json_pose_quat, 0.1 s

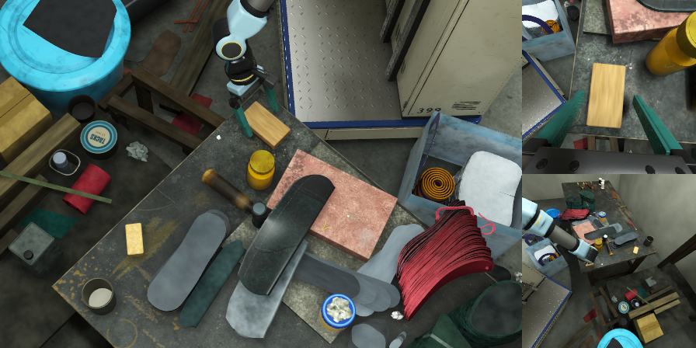R 597 -429 401, 30 30 -90, 71 -70 0, 80. Camera 1370 -569 1938, -38 8 -92, 6 100 6
{"arm": {"position": [0.597, -0.429, 0.401], "rotation": [0.084, -0.900, -0.377, -0.204], "gripper": 0.080}}

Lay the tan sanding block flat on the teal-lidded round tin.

{"arm": {"position": [0.603, -0.423, 0.384], "rotation": [0.083, -0.901, -0.373, -0.204]}}
